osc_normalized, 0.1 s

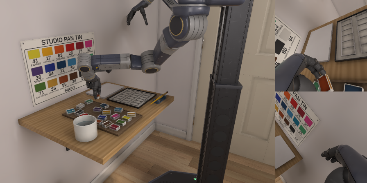R 366 -383 409, 0 0 -100, 100 0 0, 96, tips 15 -12 123, 21 106 124, 4 106 125, -13 107 122, -28 104 102. L 518 3 66, 0 -2 -100, -18 98 -2, 34, tips 15 -22 124, 24 -71 125, 7 -72 125, -10 -41 57, -22 -41 52. Base. Camera 117 965 495, 17 -91 -37, -98 -18 0

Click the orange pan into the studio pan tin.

[0.000, 0.000, 0.000, 0.000, 0.000, 0.000, -1.00, 0.000, 0.000, 0.000, 0.000, 0.000, 0.000, 0.000, 0.000, 0.000, 0.000, 0.000, 0.000, 0.000, 0.000, 0.000, -0.042, -0.059, 0.001, 0.004, 0.005, 0.103, 0.59, 0.000, 0.000, 0.000, 0.000, 0.000, 0.000, 0.000, 0.000, 0.000, 0.000, 0.000, 0.000, 0.000, 0.000, 0.000, 0.000, 0.000, 0.000]
